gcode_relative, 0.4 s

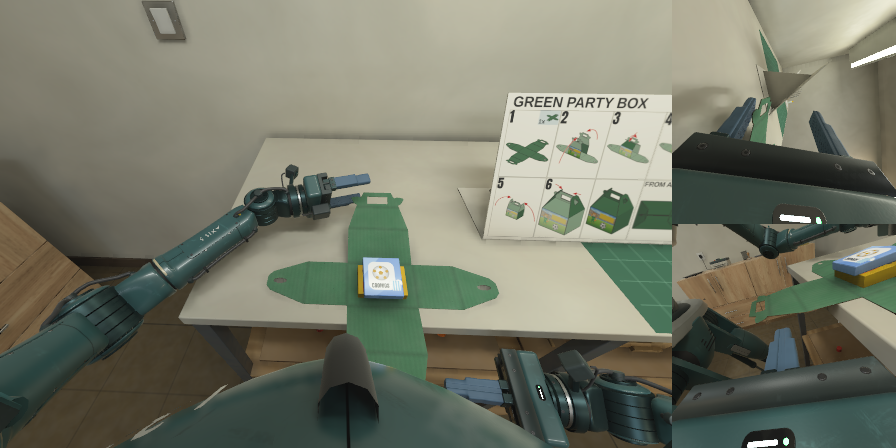R 217 -171 850, 12 98 -18, 99 -12 1, 0. L 563 -34 956, 31 -95 0, -40 -14 90, 76. Base. Head 2 45. Camera 111 2 1301, 71 2 -71, 3 -100 0

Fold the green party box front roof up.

T1 G91 G1 X3.4 Y61.3 Z-16.3 A3.0 B-0.2 C-3.9 S0.3
T2 G91 G1 X0.0 Y0.0 Z0.0 A0.0 B0.0 C0.0 S75.8
